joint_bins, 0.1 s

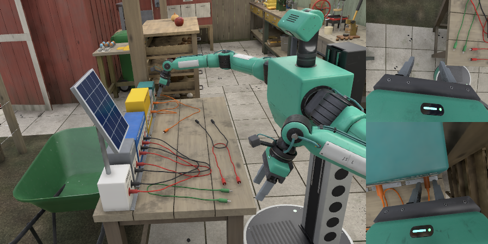R joints 84 72 -89 53 96 -61 -12, 645 -773 910, 41 -6 -91, -14 -99 1, 30. L joints 127 105 -106 135 90 -87 17, 397 448 1034, 41 -10 -91, -25 -97 0, 66. Torso joints 585. Base. Camera 661 1137 1610, -8 -90 -44, -99 12 -8

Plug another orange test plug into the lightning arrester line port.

131 132 129 137 124 125 134 68 128 128 128 128 128 128 128 154 128 128 128 128
